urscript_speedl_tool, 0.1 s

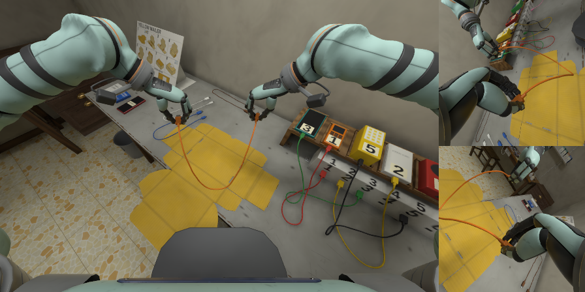R 107 287 315, 0 100 1, -93 0 36, 6, tips 13 29 104, 21 47 105, 5 48 105. L -110 277 292, 0 100 0, -99 0 -16, 11, tips 13 -25 105, 20 -49 106, 6 -49 105. Base. Head 0 48. Camera 536, 0 81 59, 100 0 0

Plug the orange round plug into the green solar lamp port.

speedl(in_tool([0.041, -0.044, -0.047, -0.01, 0.00, -0.12]), a=5) # right
rq_move(255) # right
set_thumb([0.000, 0.000, 0.000]) # right
set_index([0.000, 0.000, 0.000]) # right
set_middle([0.000, 0.000, 0.000]) # right
speedl(in_tool([-0.008, -0.055, -0.019, -0.01, -0.03, 0.20]), a=5) # left
rq_move(255) # left
set_thumb([0.000, 0.000, 0.000]) # left
set_index([0.000, 0.000, 0.000]) # left
set_middle([0.000, 0.000, 0.000]) # left
set_base([0.000, 0.000, 0.00])
set_head([0.00, 0.00])
